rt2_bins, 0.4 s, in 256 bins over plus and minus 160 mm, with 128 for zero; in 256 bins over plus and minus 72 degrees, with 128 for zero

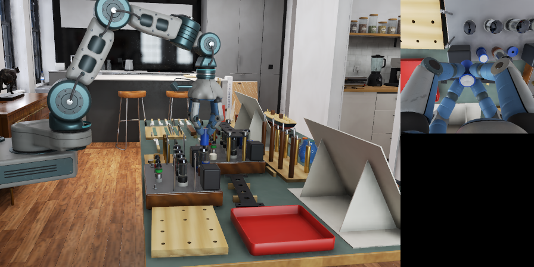R 516 -246 241, 0 -1 -100, 94 35 0, 19, tips 0 -18 156, 18 0 157, 0 20 157, -20 0 157. Base. Camera -113 -1197 470, 53 82 -21, 84 -54 2

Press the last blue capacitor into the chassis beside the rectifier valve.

0 164 195 131 128 128 126 248 128 128 128 128 128 128 128 128 128 128 128 128 128 128 128
